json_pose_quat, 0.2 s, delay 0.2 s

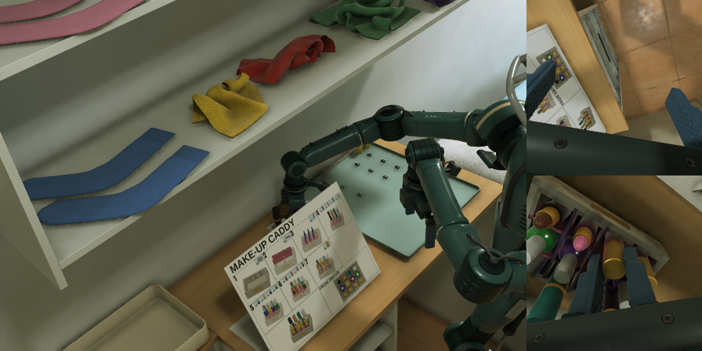R 566 -418 80, 1 0 -100, 18 98 0, 21. L 349 -31 331, 0 0 -100, 0 100 0, 110. Base. Camera 799 1001 1362, -8 -79 -61, -98 19 -12
{"right": {"position": [0.566, -0.418, 0.080], "rotation": [0.003, 0.090, 0.996, 0.000], "gripper": 0.021}, "left": {"position": [0.349, -0.031, 0.331], "rotation": [0.001, 0.000, 1.000, -0.001], "gripper": 0.110}, "base": [0.000, 0.000, 0.000]}

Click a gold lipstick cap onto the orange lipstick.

{"right": {"position": [0.565, -0.418, 0.083], "rotation": [0.000, 0.089, 0.996, 0.001], "gripper": 0.000}, "left": {"position": [0.351, -0.032, 0.330], "rotation": [0.000, 0.000, 1.000, 0.000]}}
